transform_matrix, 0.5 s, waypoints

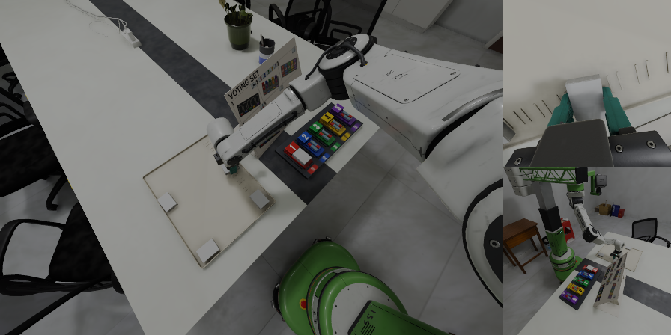R 772 19 21, 0 0 -100, 97 -23 0, 45. Base. Head -42 65. Camera 487 154 657, 31 -28 -91, -67 -74 0
matrix: 0.225 0.974 0.001 0.772 0.974 -0.225 0.000 0.019 0.000 0.001 -1.000 0.021; gripper: 0.045
base: 0.000 0.000 0.000
head: -0.733 1.136

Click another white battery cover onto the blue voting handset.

matrix: 0.234 0.972 0.001 0.770 0.972 -0.234 0.000 0.019 0.000 0.001 -1.000 0.042; gripper: 0.033
head: -0.733 1.134
